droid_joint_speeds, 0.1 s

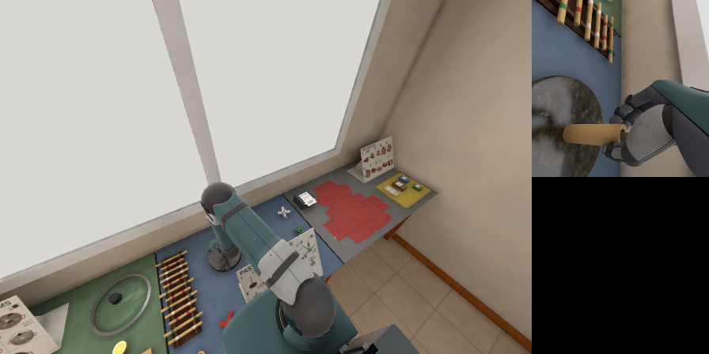R joints -16 70 112 -48 -43, 543 125 115, 37 -32 -87, 66 75 0, 22, tips 14 27 124, 24 64 125, 6 64 125. Torso joints 855. Base. Camera 13 133 1054, 65 -35 -67, -48 -88 0

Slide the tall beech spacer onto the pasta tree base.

[0.00, 0.00, 0.00, 0.00, 0.00, 0.92, -0.020, -0.080, 0.030, 0.003, 0.035, 0.011, -0.010, 0.030, 0.010, 0.000, 0.000, 0.000, 0.00]
